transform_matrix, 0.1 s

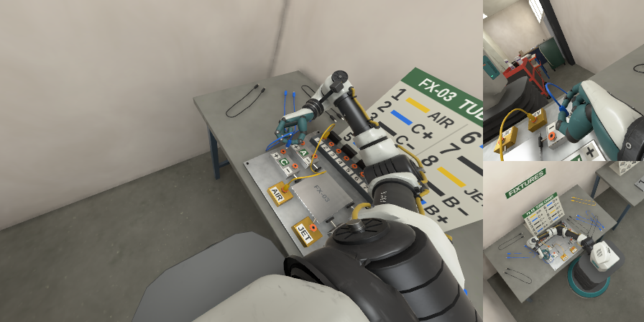R 353 -347 91, -71 53 -46, 60 80 1, 2, tips 18 35 107, 19 57 108, 6 45 62, -10 43 56, -22 42 51. Base. Head -27 48. Camera 142 -41 487, 46 -30 -84, -45 -89 7
matrix: -0.375 0.595 -0.711 0.353 0.265 0.803 0.533 -0.347 0.889 0.012 -0.458 0.091; gripper: 0.002; thumb: 0.018 0.035 0.107; index: 0.019 0.057 0.108; middle: 0.006 0.045 0.062; ring: -0.010 0.043 0.056; little: -0.022 0.042 0.051
base: 0.000 0.000 0.000
head: -0.469 0.838

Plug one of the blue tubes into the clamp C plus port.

matrix: -0.359 0.604 -0.711 0.355 0.270 0.797 0.541 -0.345 0.893 0.002 -0.449 0.079; gripper: 0.000; thumb: 0.019 0.042 0.103; index: 0.020 0.049 0.104; ring: -0.011 0.043 0.055; little: -0.021 0.042 0.052
base: 0.000 0.000 0.001
